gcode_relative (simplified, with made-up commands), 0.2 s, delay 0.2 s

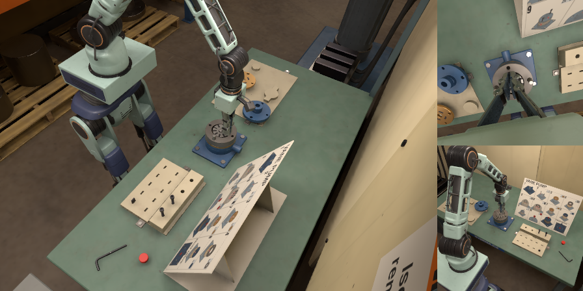R 490 46 101, 1 0 -100, -2 -100 0, 3. Base. Camera 809 -616 924, -29 55 -78, 86 51 4

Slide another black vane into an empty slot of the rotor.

G91 G1 X0.0 Y0.0 Z0.0 A0.0 B0.0 C0.0 S13.0
